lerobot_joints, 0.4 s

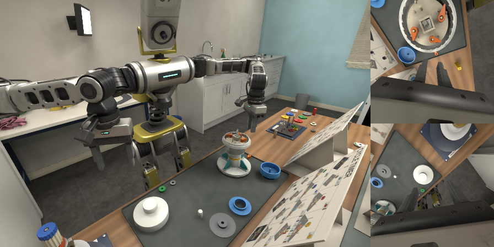R joints 124 87 -113 128 -82 97 -105, 310 -342 275, 0 0 -100, -54 -84 0, 70. L joints 88 62 -93 120 -93 85 -65, 377 238 192, 1 -2 -100, -83 56 -1, 23. Torso joints 456. Base. Camera 728 -448 578, -69 58 -44, 66 75 -3
{"right_j1.pos": 123.6, "right_j2.pos": 86.5, "right_j3.pos": -112.5, "right_j4.pos": 128.3, "right_j5.pos": -81.6, "right_j6.pos": 97.5, "right_j7.pos": -105.1, "right_grip.pos": 63, "left_j1.pos": 87.8, "left_j2.pos": 61.9, "left_j3.pos": -93.5, "left_j4.pos": 120.0, "left_j5.pos": -93.4, "left_j6.pos": 84.9, "left_j7.pos": -65.5, "left_grip.pos": 21, "t1.pos": 456.2, "forward.pos": 0.0, "left.pos": 0.0, "turn_left.pos": 0.0}

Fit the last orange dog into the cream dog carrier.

{"right_j1.pos": 123.6, "right_j2.pos": 86.5, "right_j3.pos": -112.6, "right_j4.pos": 128.3, "right_j5.pos": -81.6, "right_j6.pos": 97.5, "right_j7.pos": -105.0, "right_grip.pos": 63, "left_j1.pos": 78.3, "left_j2.pos": 67.1, "left_j3.pos": -94.3, "left_j4.pos": 112.0, "left_j5.pos": -88.1, "left_j6.pos": 72.7, "left_j7.pos": -68.9, "left_grip.pos": 21, "t1.pos": 456.2, "forward.pos": -0.2, "left.pos": 0.0, "turn_left.pos": 0.0}
